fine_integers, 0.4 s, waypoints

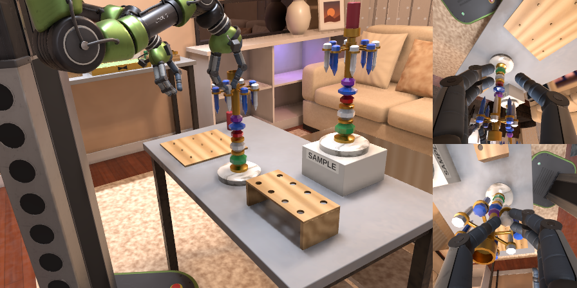R 391 84 308, 1 4 -100, -92 -39 -2, 12, tips 0 -14 145, 12 15 146, -12 15 146. L 219 239 269, 31 -14 -94, 42 91 0, 31, tips 0 25 145, 12 -24 147, -12 -24 147. Base. Camera 379 -888 538, -3 92 -39, 100 1 -7
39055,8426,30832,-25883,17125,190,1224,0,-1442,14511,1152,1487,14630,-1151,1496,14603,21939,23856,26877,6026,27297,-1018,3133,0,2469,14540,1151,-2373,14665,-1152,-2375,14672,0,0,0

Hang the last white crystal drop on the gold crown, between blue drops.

39057,8398,30071,-25922,17143,93,1720,0,-1779,14541,1152,1779,14637,-1151,1798,14620,21980,23810,26878,6026,27302,-1023,3066,0,2453,14583,1152,-2356,14689,-1151,-2385,14684,68,57,-1
